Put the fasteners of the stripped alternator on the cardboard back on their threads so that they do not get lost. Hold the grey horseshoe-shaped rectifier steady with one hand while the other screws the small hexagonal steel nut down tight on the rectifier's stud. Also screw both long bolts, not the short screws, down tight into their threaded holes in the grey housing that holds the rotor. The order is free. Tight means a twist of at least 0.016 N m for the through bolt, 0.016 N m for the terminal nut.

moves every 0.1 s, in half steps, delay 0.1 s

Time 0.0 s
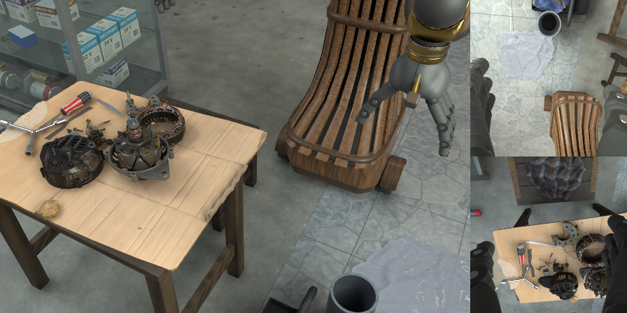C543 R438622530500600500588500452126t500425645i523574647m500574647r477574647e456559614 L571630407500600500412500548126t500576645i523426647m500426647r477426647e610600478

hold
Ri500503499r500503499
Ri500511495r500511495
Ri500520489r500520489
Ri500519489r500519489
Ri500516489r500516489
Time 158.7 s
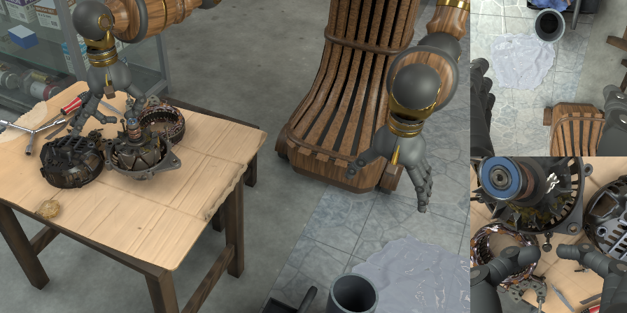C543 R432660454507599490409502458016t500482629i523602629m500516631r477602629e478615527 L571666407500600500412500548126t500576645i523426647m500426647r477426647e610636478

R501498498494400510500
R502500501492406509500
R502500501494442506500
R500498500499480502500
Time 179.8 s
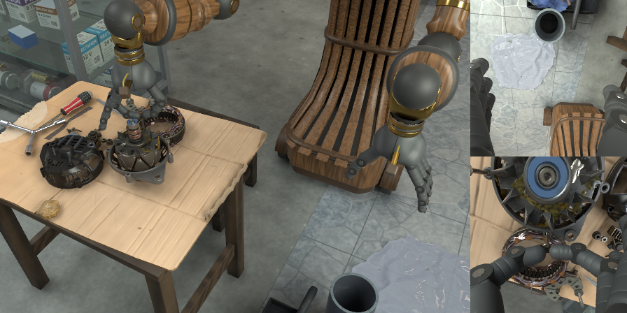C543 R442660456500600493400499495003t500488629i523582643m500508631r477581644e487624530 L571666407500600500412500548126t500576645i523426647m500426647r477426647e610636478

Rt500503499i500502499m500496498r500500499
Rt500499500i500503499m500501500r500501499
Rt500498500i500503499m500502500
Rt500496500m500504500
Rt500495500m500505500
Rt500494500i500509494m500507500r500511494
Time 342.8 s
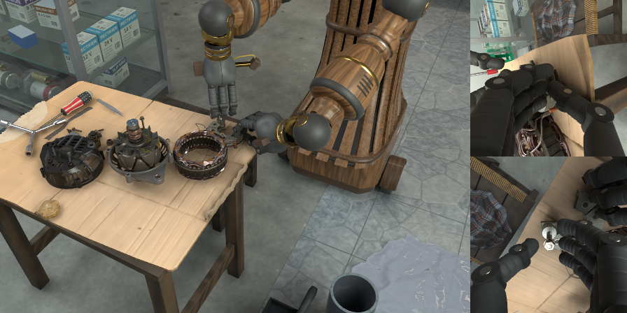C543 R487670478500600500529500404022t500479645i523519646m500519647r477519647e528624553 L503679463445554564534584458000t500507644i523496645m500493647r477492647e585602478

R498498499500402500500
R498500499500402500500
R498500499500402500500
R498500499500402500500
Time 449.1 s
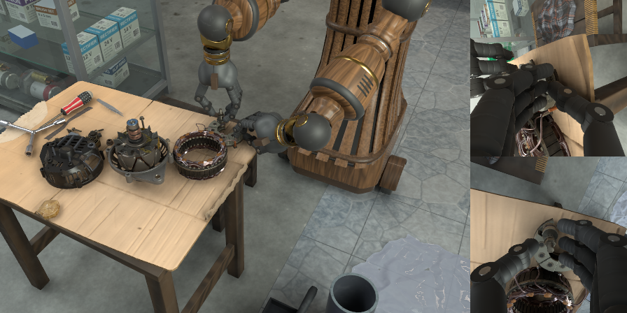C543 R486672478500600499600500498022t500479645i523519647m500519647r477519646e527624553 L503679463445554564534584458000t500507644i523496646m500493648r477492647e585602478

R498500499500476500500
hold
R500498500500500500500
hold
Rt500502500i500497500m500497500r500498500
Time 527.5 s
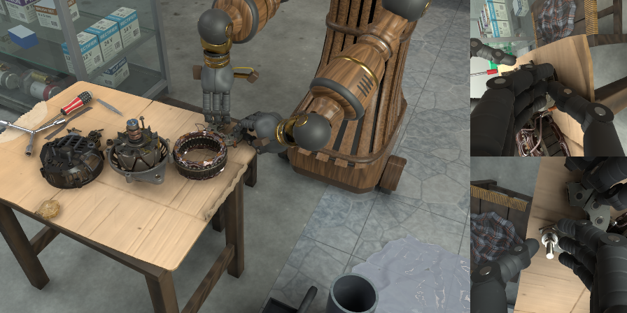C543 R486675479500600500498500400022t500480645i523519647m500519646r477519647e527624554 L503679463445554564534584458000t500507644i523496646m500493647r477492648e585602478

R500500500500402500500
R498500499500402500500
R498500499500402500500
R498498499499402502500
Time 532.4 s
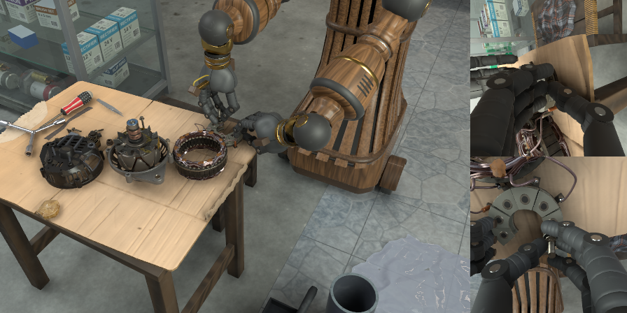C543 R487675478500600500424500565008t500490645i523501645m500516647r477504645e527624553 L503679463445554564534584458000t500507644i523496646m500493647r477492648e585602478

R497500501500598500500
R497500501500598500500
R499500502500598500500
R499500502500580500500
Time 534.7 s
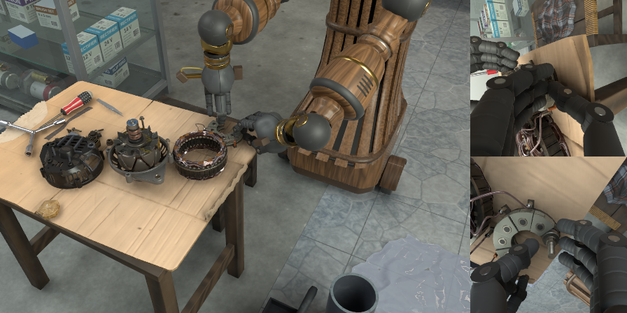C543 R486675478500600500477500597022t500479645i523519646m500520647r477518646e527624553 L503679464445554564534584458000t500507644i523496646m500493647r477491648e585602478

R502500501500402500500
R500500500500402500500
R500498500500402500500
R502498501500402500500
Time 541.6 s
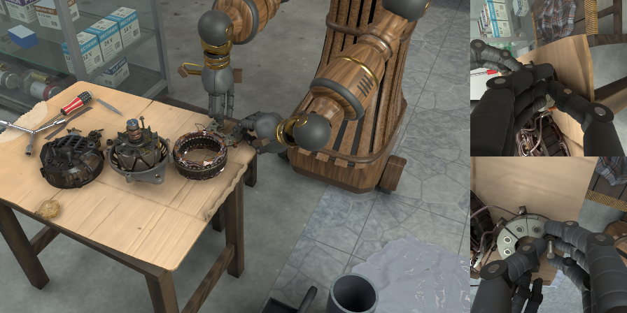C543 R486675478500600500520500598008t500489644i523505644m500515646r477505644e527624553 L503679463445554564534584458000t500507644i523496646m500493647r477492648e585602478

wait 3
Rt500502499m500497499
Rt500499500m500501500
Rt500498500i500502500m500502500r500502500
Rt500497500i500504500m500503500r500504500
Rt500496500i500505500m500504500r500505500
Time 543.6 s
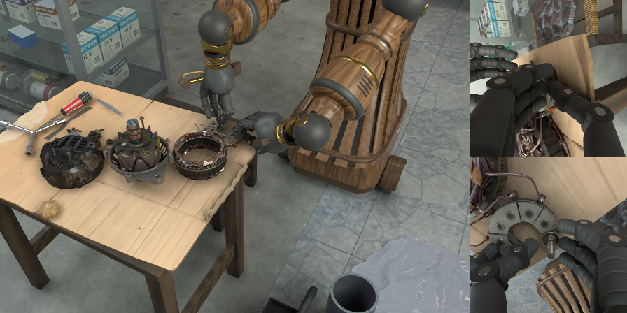C543 R486675478500600500446500584022t500479644i523519646m500519646r477519646e527624553 L503679463445554564534584458000t500507644i523496646m500493647r477492648e585602478

R500500500500402500500
R501500503500400500500
R501498503500400500500
R499498502500402500500
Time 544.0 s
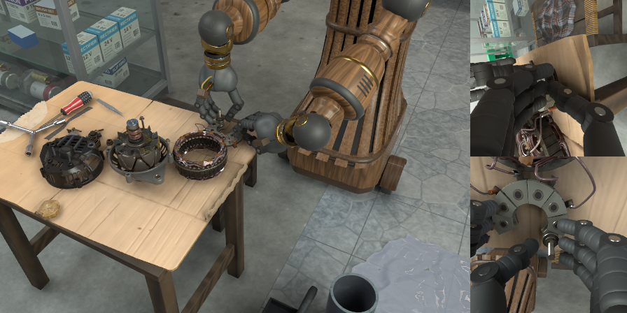C543 R487675478500600500403500523022t500479644i523519646m500519646r477519646e527624553 L503679463445554564534584458000t500507644i523496646m500493647r477492648e585602478

R499500502500402500500
R499500502500402500500
R499500502500402500500
R499500502500402500500
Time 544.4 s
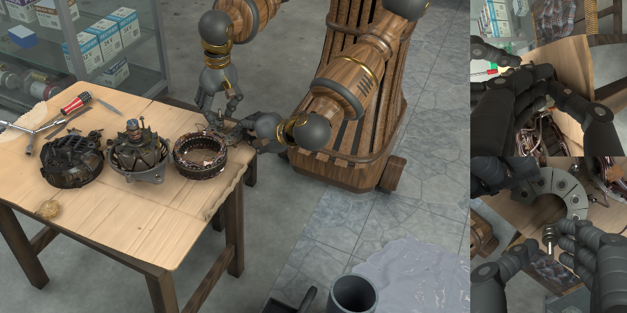C543 R486675478500600500413500450022t500479644i523519646m500519646r477519646e527624553 L503679463445554564534584458000t500507644i523496646m500493647r477492648e585602478

R500500500500402500500
R500500500500402500500
R500500500500402500500
R499500502500402500500
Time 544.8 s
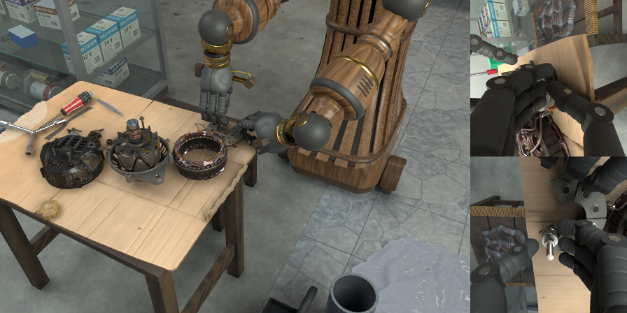C543 R486675479500600500471500404022t500479644i523519646m500519646r477519646e527624554 L503679463445554564534584458000t500507644i523496646m500493647r477492648e585602478

R497498501500402500500
R498498499500402500500
R498500499500402500500
R498500499500402500500
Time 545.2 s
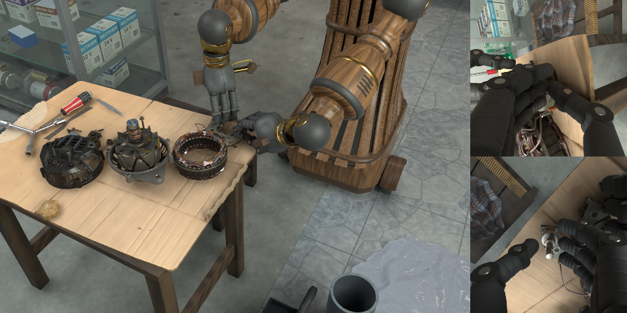C543 R486675479500600500545500411022t500479644i523519646m500519646r477519646e527624554 L503679463445554564534584458000t500507644i523496646m500493647r477492648e585602478

R498500499500402500500
R501500498500400500500
R501500498500400500500
R499498497500402500500
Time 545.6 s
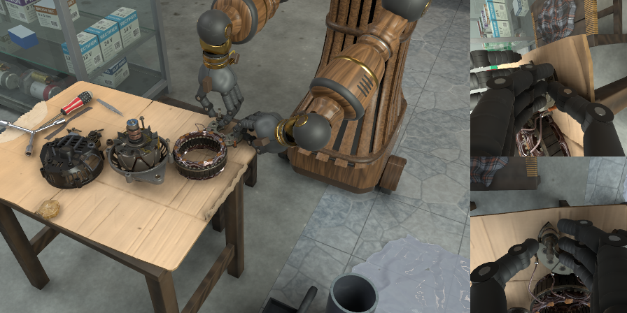C543 R486675478500600500594500466022t500479644i523519646m500519646r477519646e526624554 L503679463445554564534584458000t500507644i523496646m500493647r477492648e585602478

R499498497500412500500
R500500500500448500500
hold
hold
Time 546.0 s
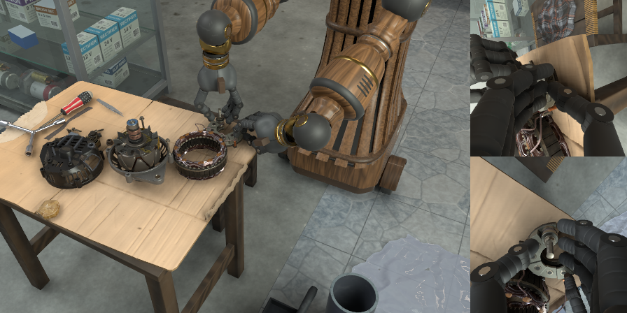C543 R486675478500600500597500526022t500479644i523519646m500519646r477519646e526624553 L503679463445554564534584458000t500507644i523496646m500493647r477492648e585602478

hold
Rt500504500i500496500m500496500r500496500
hold
Ri500496500m500495500r500496500
Rt500504500i500495500m500495500r500496500
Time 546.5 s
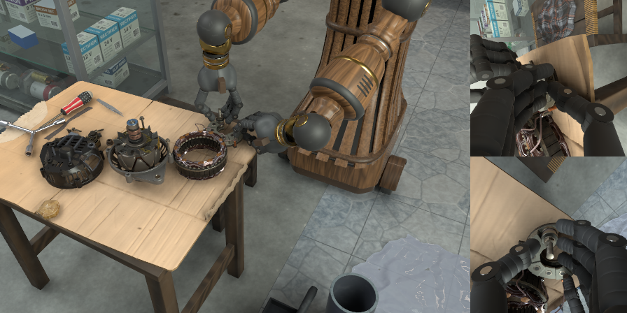C543 R486675478500600500597500526017t500482644i523516646m500516646r477516646e526624553 L503679463445554564534584458000t500507644i523496646m500493647r477492648e585602478

Rt500504500m500495500r500496500
Rt500504500i500495500m500501500r500496500
Rt500504500i500495500r500495500
Rt500499500i500495500r500495500
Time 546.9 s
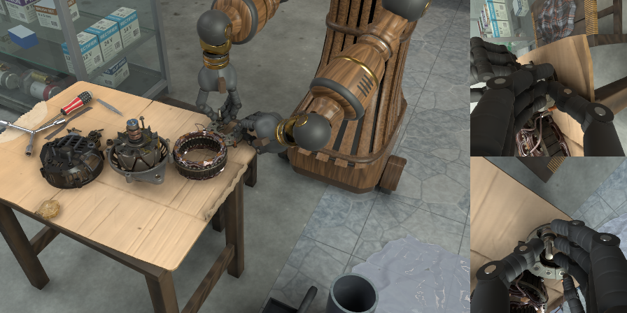C543 R486675478500600500597500526011t500486645i523511646m500514647r477511646e526624553 L503679463445554564534584458000t500507644i523496646m500493647r477492648e585602478

Ri500495500r500495500
Ri500496500r500495500
Rt500503499i500500499m500498499r500500499
Rt500507498i500499499m500496499r500500499
Rt500503500i500499500m500496500r500498500
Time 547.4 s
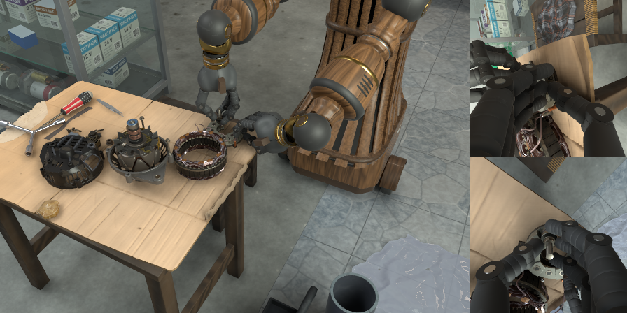C543 R486675478500600500597500526011t500486644i523506646m500515646r477506646e526624553 L503679463445554564534584458000t500507644i523496646m500493647r477492648e585602478

Rt500499500i500501500m500501500r500501500
Rt500501499i500499500m500498499r500499500
Rt500505498i500498499m500497498r500499499
Rt500507497i500497499m500496498r500497499
Rr500498499
R500498500500526500500m500495499
R500498500500566500500r500499500
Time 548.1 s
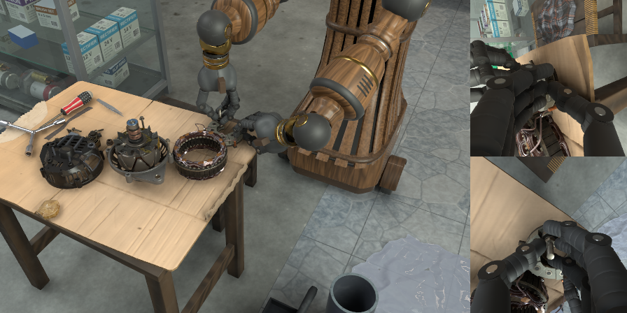C543 R486675478500600500597500526008t500489643i523503645m500515646r477504645e526624553 L503679463445554564534584458000t500507644i523496646m500493647r477492648e585602478

R502500501500590500500t500504499
R502500501500598500500m500494498
R502500501500598500500i500499500
R502500501500598500500m500494498r500499500
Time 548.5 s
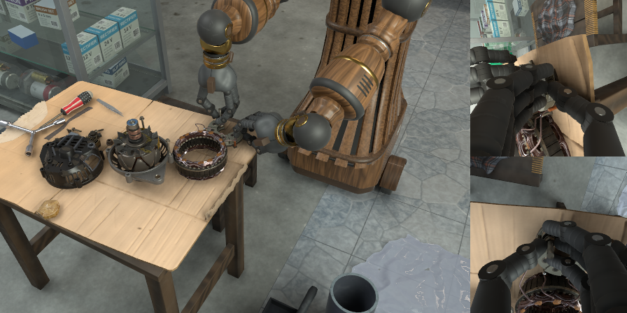C543 R486675478500600500594500465008t500489643i523503645m500514647r477503645e526624553 L503679463445554564534584458000t500507644i523496646m500493647r477492648e585602478

R502500501500598500500t500505499
R502500501500598500500t500505498
R502502501500598500500i500499500m500494498
R500502500500600500500r500499500
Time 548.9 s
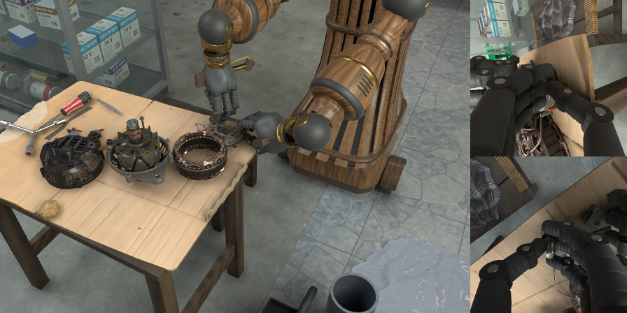C543 R486675479500600500545500410007t500489644i523502645m500514646r477502645e527624554 L503679463445554564534584458000t500507644i523496646m500493647r477492648e585602478

R501500498498600499500t500505498
R501500498498598499500
R503502499500598500500t500504499
R503502499500598500500t500502500i500501501m500495499r500501501
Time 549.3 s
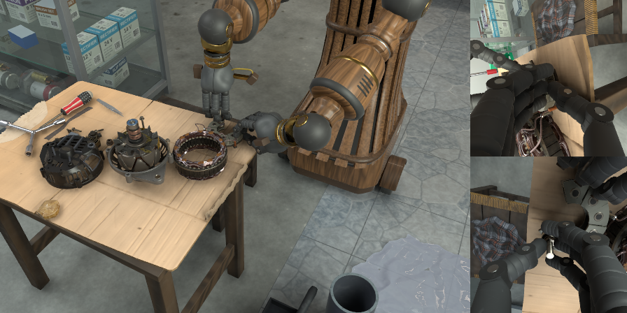C543 R486675479500600500470500404007t500489644i523501645m500514646r477502645e527624554 L503679463445554564534584458000t500507644i523496646m500493647r477492648e585602478

R501502498500598500500
R501500498500598500500i500501500r500501500
R501500498500598500500
R501502498500598500500t500505498i500499499m500493497r500499499
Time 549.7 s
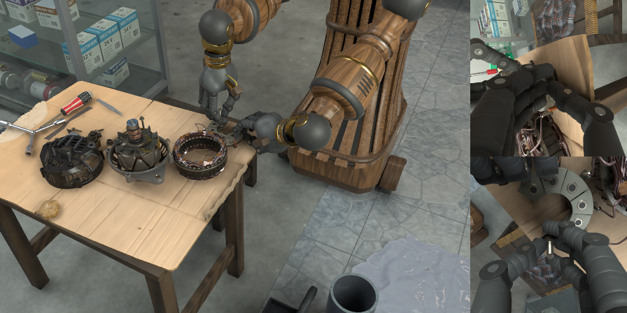C543 R487675478500600500413500451008t500489644i523502646m500514647r477502646e527624553 L503679463445554564534584458000t500507644i523496646m500493647r477492648e585602478

R499502497500598500500
R498500499500598500500t500506498i500498499
R498500499500598500500m500492497r500499499
R498502499500600500500r500499500
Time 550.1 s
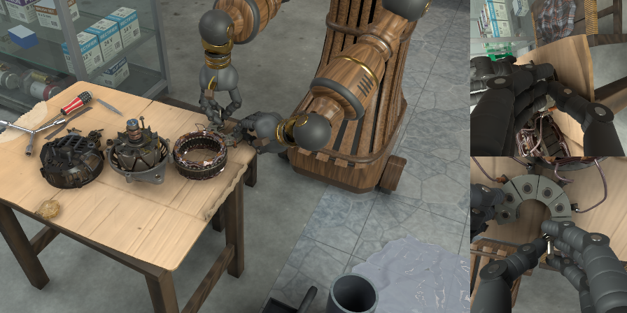C543 R487675478500600500403500524007t500490644i523501645m500514647r477502645e527624553 L503679463445554564534584458000t500507644i523496646m500493647r477492648e585602478

R498502499500600500500t500502500i500501501m500494498r500501501
R498502499500598500500
R498502499500598500500
R498500499500598500500
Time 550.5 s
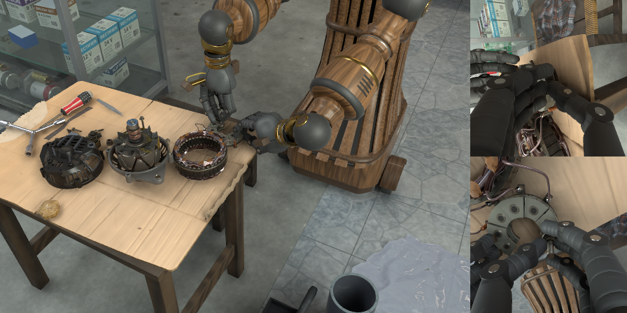C543 R486675478500600500447500585007t500489645i523501645m500514647r477502645e527624553 L503679463445554564534584458000t500507644i523496646m500493647r477492648e585602478

R498500499500598500500
R498502499500592500500
R498502499500556500500
R500502500500518500500
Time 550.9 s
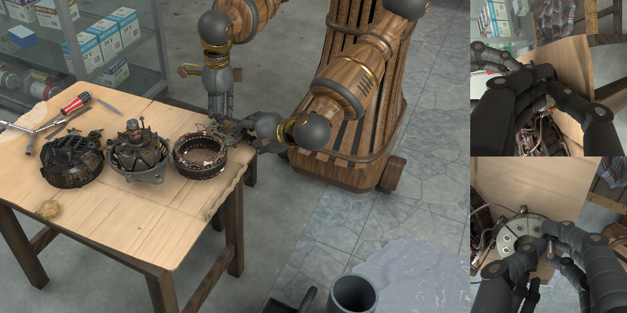C543 R486675478500600500517500598007t500489645i523502646m500514647r477502646e527624553 L503679463445554564534584458000t500507644i523496646m500493647r477492648e585602478

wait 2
Rt500502499m500496499
Rt500501500m500499500
Rt500498500i500502500m500502500r500502500
Rt500497500i500503500m500503500r500503500
Rt500495500i500505500m500504500r500505500
Rt500491500i500513501m500507500r500513501
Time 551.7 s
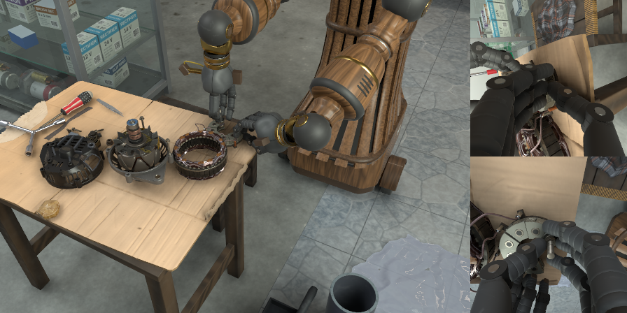C543 R486675478500600500525500597011t500488645i523503645m500516647r477504646e527624553 L503679463445554564534584458000t500507644i523496646m500493647r477492648e585602478

Ri500514501m500505500r500513501
R500498500t500495500m500501500r500510501
Rm500498499
Ri500503500r500503500
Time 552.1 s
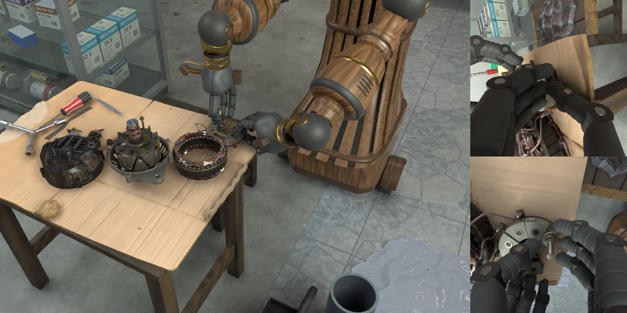C543 R486675478500600500525500597024t500480645i523516646m500522647r477516647e527624553 L503679463445554564534584458000t500507644i523496646m500493647r477492648e585602478

R500500500500478500500m500498500
R500500500500438500500
R500500500500410500500
R502500501500402500500
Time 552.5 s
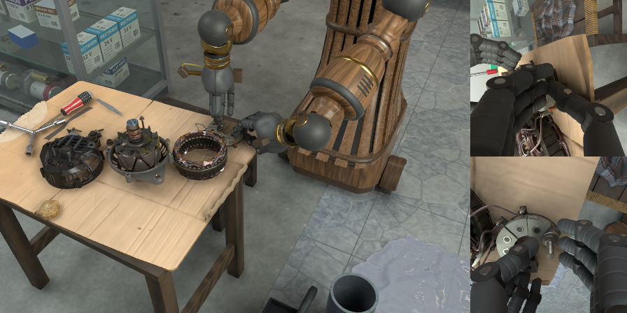C543 R486675478500600500503500600022t500479645i523519646m500519647r477519647e527624553 L503679463445554564534584458000t500507644i523496646m500493647r477492648e585602478

R502498501500402500500
R502498501500402500500
R502500501500402500500
R502500501500402500500
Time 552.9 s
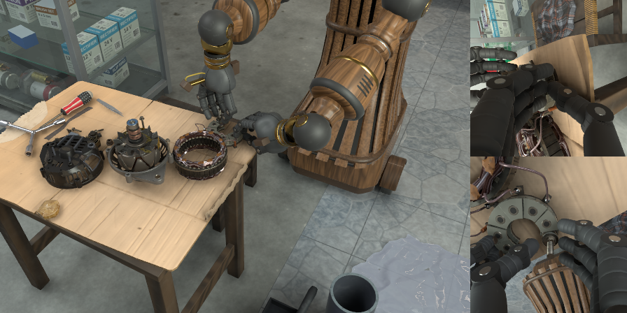C543 R486675478500600500434500575022t500479645i523519646m500519647r477519647e527624553 L503679463445554564534584458000t500507644i523496646m500493647r477492648e585602478

R500500500500402500500
R499500502500402500500
R499500502500402500500
R501500503500402500500
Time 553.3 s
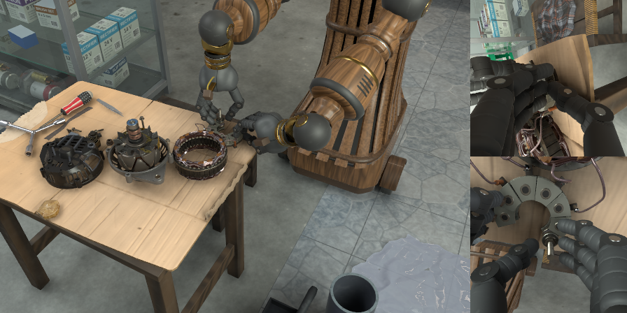C543 R487675478500600500400500509022t500479645i523519646m500519647r477519647e527624553 L503679463445554564534584458000t500507644i523496646m500493647r477492648e585602478

R501498503500402500500
R499498502500402500500
R499500502500400500500
R499500502500400500500
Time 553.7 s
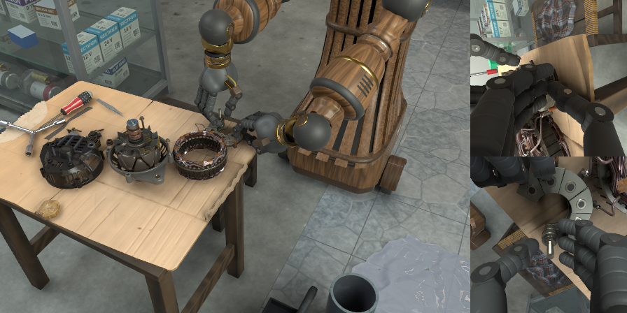C543 R487675478500600500422500438022t500479645i523519646m500519647r477519647e527624553 L503679463445554564534584458000t500507644i523496646m500493647r477492648e585602478

R497500501500402500500
R498500499500402500500
R498500499500402500500
R500500500500402500500
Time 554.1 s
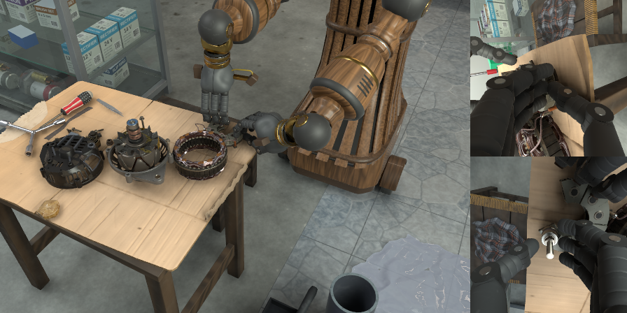C543 R486675479500600500486500401022t500479645i523519646m500519647r477519647e527624554 L503679463445554564534584458000t500507644i523496646m500493647r477492648e585602478

R500500500500402500500
R498500499500402500500
R498500499500402500500
R498498499500402500500
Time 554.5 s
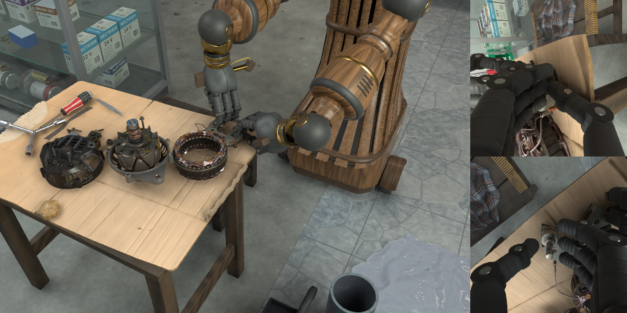C543 R486675478500600500558500419022t500479645i523519646m500519647r477519647e527624554 L503679463445554564534584458000t500507644i523496646m500493647r477492648e585602478

R500498500500402500500
R501500498500402500500
R501500498500402500500
R499500497500406500500
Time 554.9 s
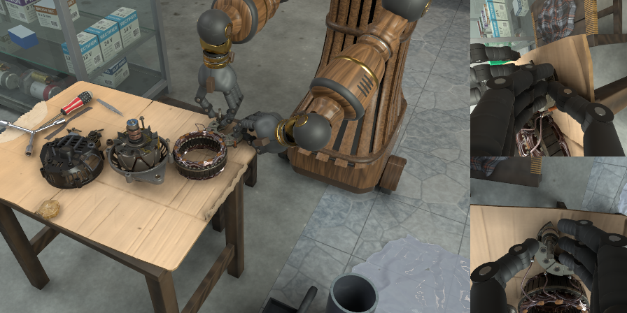C543 R486675478500600500598500481022t500479645i523519646m500519647r477519647e526624554 L503679463445554564534584458000t500507644i523496646m500493647r477492648e585602478

R498500499500440500500
R500498500500478500500
hold
R500500500
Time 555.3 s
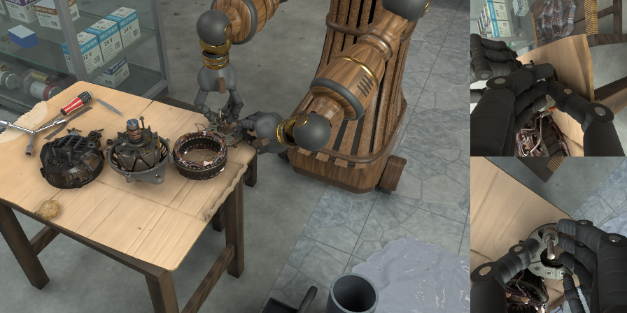C543 R486675478500600500596500527022t500479645i523519646m500519647r477519647e526624553 L503679463445554564534584458000t500507644i523496646m500493647r477492648e585602478

Rt500503500i500497500m500496500r500497500
Rt500505500i500496500m500494500r500495500
Ri500496500m500494500r500495500
Rt500505500i500496500m500494500r500495500
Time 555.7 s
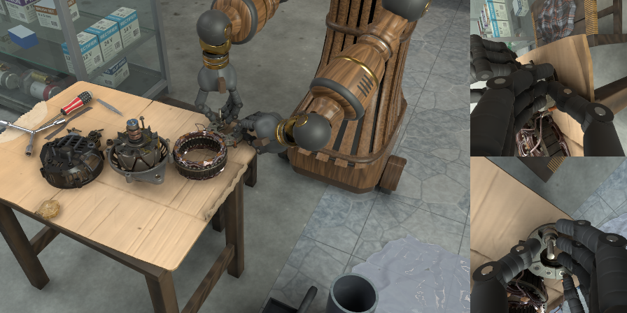C543 R486675478500600500596500527015t500482645i523516646m500515647r477516647e526624553 L503679463445554564534584458000t500507644i523496646m500493647r477492648e585602478

Rt500505500i500496500m500499499r500495500
Rt500505500i500496500m500500499r500495500
Rt500505500i500495500r500495500
Rt500499500i500495500r500495500
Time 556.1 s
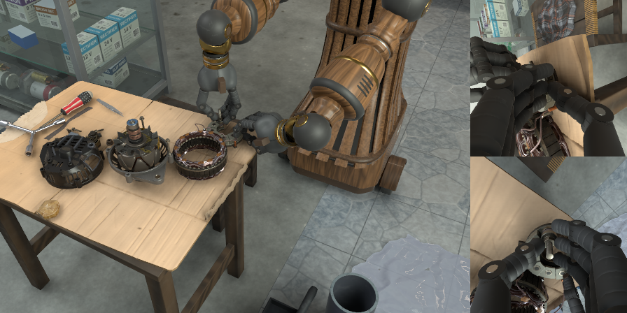C543 R486675478500600500596500526010t500487645i523512646m500515647r477510647e526624553 L503679463445554564534584458000t500507644i523496646m500493647r477492648e585602478

Rt500499500i500495500r500495500
Ri500495500r500496500
Rt500503499i500500499r500499500
Rt500506498i500500499m500497499r500499499
Rt500509496i500499498m500495498r500498498
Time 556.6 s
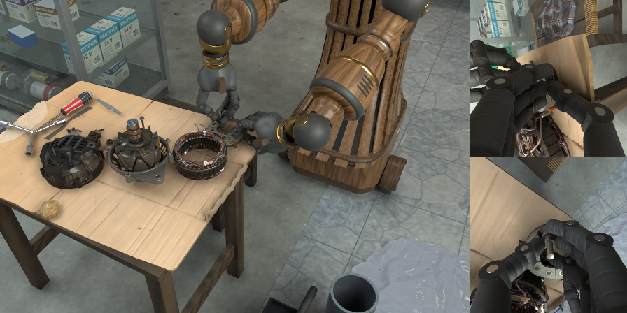C543 R486675478500600500596500526011t500487645i523506646m500515647r477505647e526624553 L503679463445554564534584458000t500507644i523496646m500493647r477492648e585602478

Rt500509496i500498499
R500500500500504500500t500507497m500495498r500498499
R502500501500538500500m500494498
R502500501500578500500t500503499r500500501
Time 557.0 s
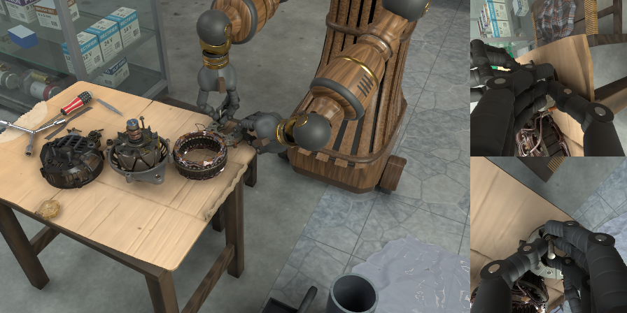C543 R486675478500600500597500525007t500491644i523505645m500515647r477503645e526624553 L503679463445554564534584458000t500507644i523496646m500493647r477492648e585602478

R502500501500594500500t500501500i500501501m500495499r500501501
R502500501500598500500
R502500501500598500500
R500502500500598500500t500503499
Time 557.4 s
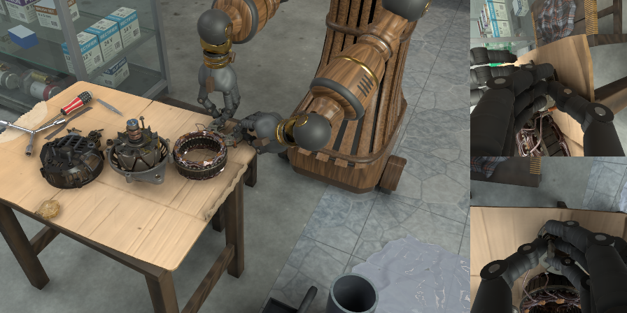C543 R486675478500600500592500460007t500490644i523506645m500514647r477503646e527624554 L503679463445554564534584458000t500507644i523496646m500493647r477492648e585602478

R500502500500598500500
R502500501500598500500m500497499
R502502501500598500500
R500502500500568500500
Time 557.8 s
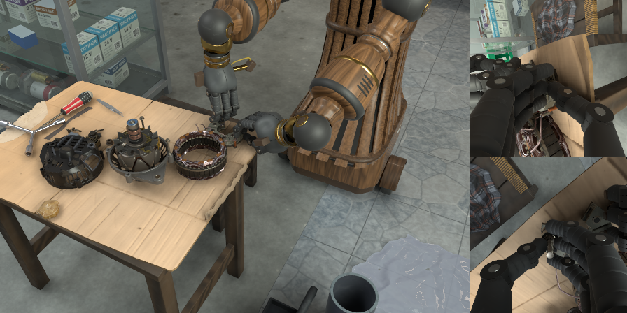C543 R486675479500600500539500408007t500489644i523506646m500514647r477503646e527624554 L503679463445554564534584458000t500507644i523496646m500493647r477492648e585602478

R500500500500528500500
hold
Ri500499500m500496499
R500502500500500500500
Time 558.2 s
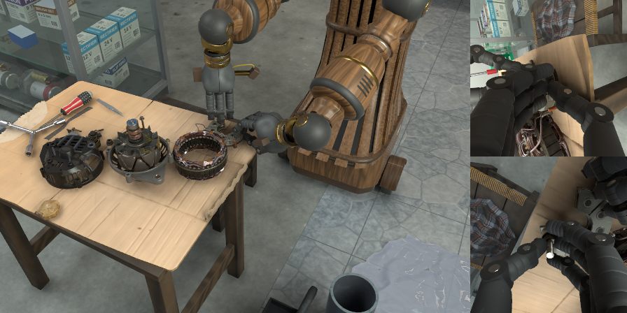C543 R486675479500600500509500400007t500489644i523506646m500514647r477503646e527624554 L503679463445554564534584458000t500507644i523496646m500493647r477492648e585602478

R500502500500530500500
R501502498498570499500
R501502498498592499500m500496498
R501500498500598500500t500504499
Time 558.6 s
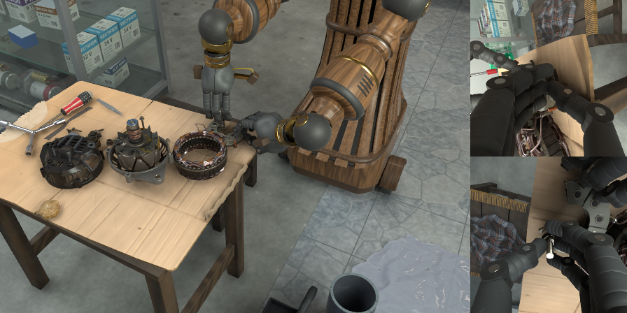C543 R486675479500600500475500403007t500489644i523505646m500514647r477503646e527624554 L503679463445554564534584458000t500507644i523496646m500493647r477492648e585602478

R501502498500600500500
R501502498500600500500
R501502498500598500500
R499502497500598500500
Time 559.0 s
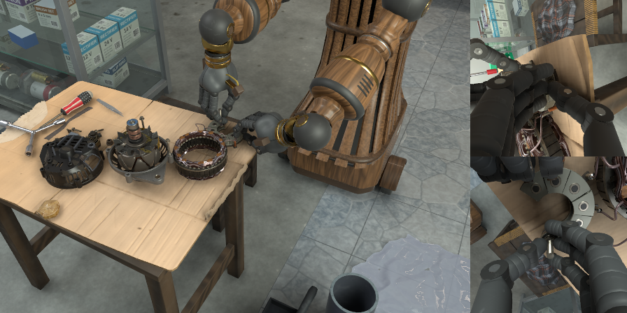C543 R487675478500600500415500448006t500490644i523505646m500513646r477503646e527624554 L503679463445554564534584458000t500507644i523496646m500493647r477492648e585602478

R499502497500598500500
R498502499500576500500
R498500499500536500500
hold
